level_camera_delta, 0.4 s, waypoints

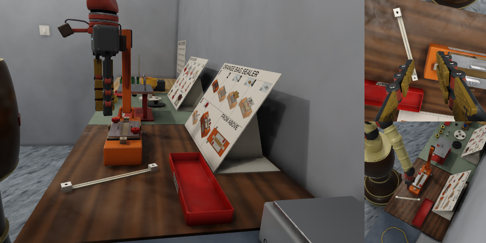R -178 140 598, -1 100 -1, -40 1 92, 40. Base. Camera 312, 1 28 96, 100 -5 0

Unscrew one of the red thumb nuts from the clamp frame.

R542513601501504500500 B500500500
